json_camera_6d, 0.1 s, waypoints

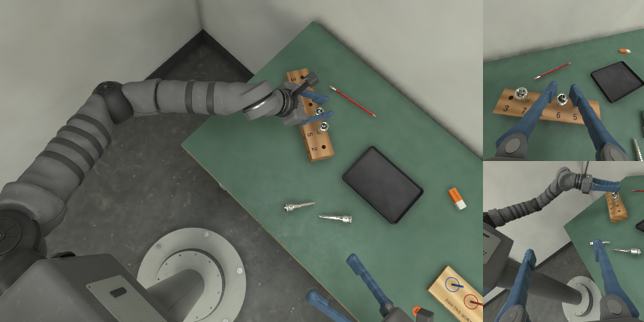R 195 248 717, -64 -61 48, 76 -37 54, 124. L 224 -146 923, 76 -4 65, 23 95 -22, 27. Camera 983, 0 -23 -97
{"right": {"position": [0.195, 0.248, 0.717], "rotation": [0.147, -0.704, -0.695, 0.758, -0.371, 0.537], "gripper": 0.124}, "left": {"position": [0.224, -0.146, 0.923], "rotation": [0.611, -0.319, -0.725, 0.234, 0.947, -0.219], "gripper": 0.027}}

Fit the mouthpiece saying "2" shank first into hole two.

{"right": {"position": [0.195, 0.248, 0.717], "rotation": [0.147, -0.704, -0.695, 0.758, -0.371, 0.537], "gripper": 0.124}, "left": {"position": [0.224, -0.141, 0.943], "rotation": [0.605, -0.320, -0.729, 0.233, 0.947, -0.223], "gripper": 0.027}}
